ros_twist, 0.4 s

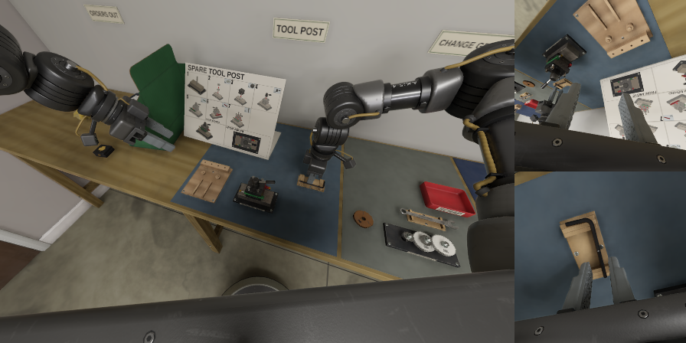R 483 -230 57, 0 0 -100, -90 44 0, 22. L 504 211 245, 17 -55 -82, 95 30 0, 50. Base. Head -4 51. Camera 126 -6 559, 62 -5 -78, -8 -100 0

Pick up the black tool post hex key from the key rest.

right_twist: {linear: {x: 0.000, y: -0.001, z: -0.034}, angular: {x: 0.00, y: 0.00, z: 0.00}}
right_gripper: {position: 0.022}
left_twist: {linear: {x: 0.000, y: 0.000, z: 0.000}, angular: {x: 0.00, y: 0.00, z: 0.00}}
left_gripper: {position: 0.050}
cmd_vel: {linear: {x: 0.000, y: 0.000}, angular: {z: 0.000}}
head: {pan: 0.00, tilt: 0.00}
